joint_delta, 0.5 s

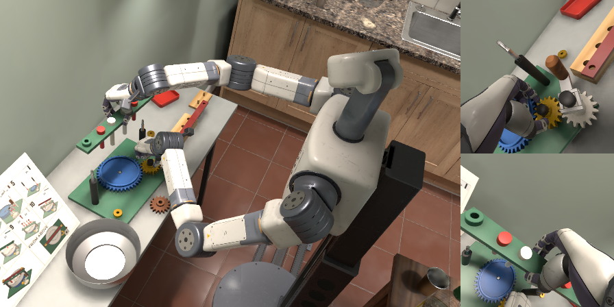R joints 82 4 -70 70 40 -88 62, 679 47 307, 3 -1 -100, 100 -6 3, 35, tips 17 21 124, 24 72 125, 4 71 125, -10 43 56, -22 42 51. L joints 40 8 -50 82 19 -69 27, 603 -30 73, 0 0 -100, -92 40 0, 21, tips 16 -23 124, 16 -73 125, 7 -44 65, -10 -42 57, -22 -41 51. Torso joints 765. Base. Camera 154 828 1227, 14 -66 -74, -91 -38 17

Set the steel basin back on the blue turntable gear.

R501501501502501499500485t504543482i498476492m501480492r500500500l501499500 L489565532650533401505518t499513500i499489500m500501508r500503507l500502507 B500500500
